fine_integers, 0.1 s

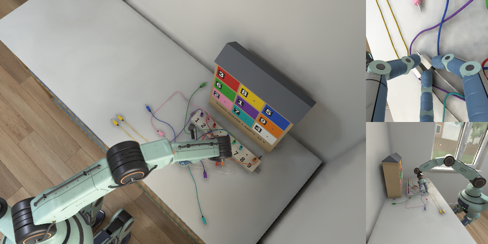R 451 -197 18, -23 59 -77, 28 -72 -63, 19, tips 0 -19 147, 13 8 145, -15 8 146. Base. Camera 143 -432 1284, 31 21 -92, 58 -81 1
45071,-19703,1767,-24198,-4515,1584,1887,0,-1928,14679,1348,825,14537,-1524,803,14562,0,0,0

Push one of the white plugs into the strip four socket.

44926,-19192,1434,-24150,-4505,1667,2529,0,-1915,14675,1655,1159,14847,-1924,1203,14862,1,6,2
